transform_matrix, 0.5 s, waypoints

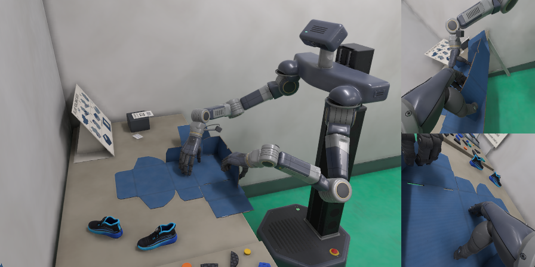R 633 -24 -5, 3 3 -100, 64 77 4, 96, tips 15 -13 122, 21 106 124, 4 107 125, -13 107 121, -28 104 102. L 499 137 39, 15 -28 -95, -44 84 -32, 46, tips 16 -16 124, 21 -78 125, 4 -78 125, -12 -78 122, -27 -80 109. Base. Camera 942 1203 816, -24 -86 -46, -96 28 -2
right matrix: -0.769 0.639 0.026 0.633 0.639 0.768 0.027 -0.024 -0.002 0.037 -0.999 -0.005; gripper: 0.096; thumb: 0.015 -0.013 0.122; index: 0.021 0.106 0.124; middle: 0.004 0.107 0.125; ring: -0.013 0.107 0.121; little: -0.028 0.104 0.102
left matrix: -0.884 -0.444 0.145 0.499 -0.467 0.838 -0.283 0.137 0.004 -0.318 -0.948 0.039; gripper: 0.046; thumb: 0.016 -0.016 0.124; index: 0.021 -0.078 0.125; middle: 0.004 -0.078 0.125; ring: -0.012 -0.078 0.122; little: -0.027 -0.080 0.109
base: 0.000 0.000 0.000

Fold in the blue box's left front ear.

right matrix: -0.768 0.640 0.021 0.632 0.640 0.768 0.031 -0.025 0.004 0.037 -0.999 -0.015; gripper: 0.089; thumb: 0.018 -0.008 0.123; middle: 0.004 0.105 0.126; ring: -0.012 0.106 0.121; little: -0.028 0.104 0.103
left matrix: -0.974 -0.223 0.047 0.523 -0.228 0.950 -0.213 0.074 0.003 -0.218 -0.976 0.053; gripper: 0.037; thumb: 0.013 -0.016 0.125; index: 0.021 -0.077 0.126; middle: 0.004 -0.077 0.125
